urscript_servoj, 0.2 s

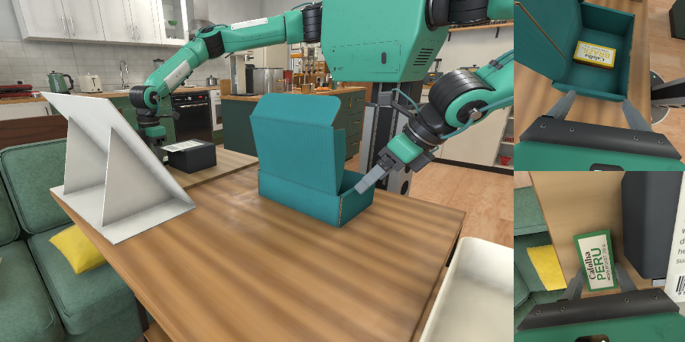R joints 82 42 -113 65 -84 62 -166, 689 -391 26, 0 -1 -100, -18 98 -1, 56. L joints 73 70 -106 120 94 -37 135, 441 240 84, 7 -57 -82, -99 -12 0, 90. Torso joints 704. Base. Camera 957 504 303, -58 -74 -35, -78 62 -2
servoj([1.4227, 0.7251, -1.9666, 1.1404, -1.4739, 1.0752, -2.9050]) # right
rq_move(125) # right
servoj([1.2781, 1.2271, -1.8493, 2.0864, 1.6399, -0.6512, 2.3568]) # left
rq_move(46) # left
set_torso([0.704])
set_base([0.000, 0.000, 0.0000])

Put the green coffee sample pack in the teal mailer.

servoj([1.4401, 0.7334, -1.9701, 1.1573, -1.4720, 1.0857, -2.8991]) # right
rq_move(139) # right
servoj([1.2767, 1.2265, -1.8499, 2.0856, 1.6391, -0.6496, 2.3564]) # left
set_base([0.000, 0.000, 0.0002])
